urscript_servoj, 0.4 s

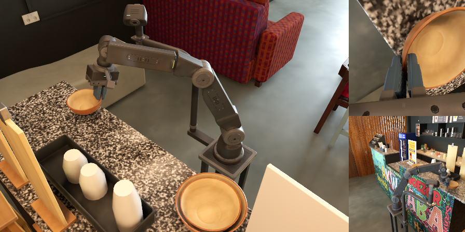R joints 42 22 55 9 87 -117, 357 -354 66, 31 -8 -95, 91 -24 33, 7. Camera 797 400 705, -55 -50 -67, -67 74 0
servoj([0.7412, 0.3760, 0.9547, 0.1514, 1.5153, -2.0378])
rq_move(236)

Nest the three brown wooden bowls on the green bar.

servoj([0.5963, 0.2505, 0.9600, 0.1086, 1.6149, -1.8851])
rq_move(255)
